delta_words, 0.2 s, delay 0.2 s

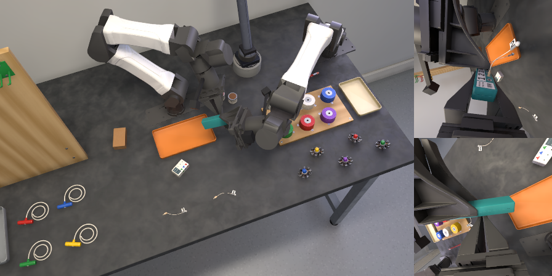R -14 934 609, 35 87 -35, -93 37 -2, 4. L -1 922 588, -89 42 20, 34 87 -35, 29. Camera 1863, -5 87 50, 100 6 0

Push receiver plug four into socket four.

R right 1 up 1 near 3 tipaway 5 ccw 2 close 4 L right 1 near 2 tipaway 0 close 10
